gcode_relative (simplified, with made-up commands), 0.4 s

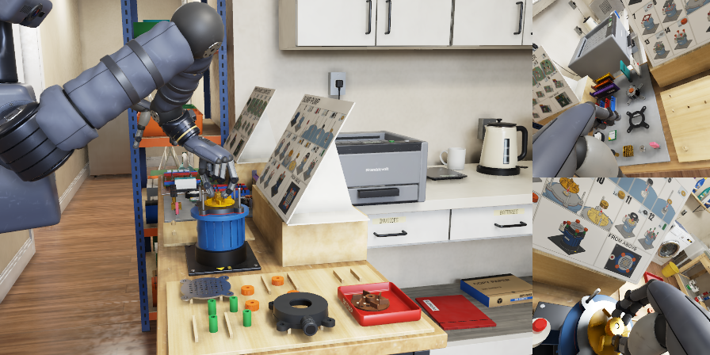R 474 -82 171, 4 -2 -100, 72 -70 4, 16, tips 9 31 124, 24 63 125, 6 61 125, -10 43 56, -22 42 51. L 470 305 241, 0 0 -100, -100 0 0, 96, tips 15 12 123, 21 -106 124, 4 -106 125, -13 -107 122, -28 -104 102. Base. Camera -62 -1149 446, 52 83 -20, 85 -53 -1

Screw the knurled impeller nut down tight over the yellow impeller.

T1 G91 G1 X-0.4 Y-0.1 Z0.2 A-0.1 B0.1 C-24.4 S2.0
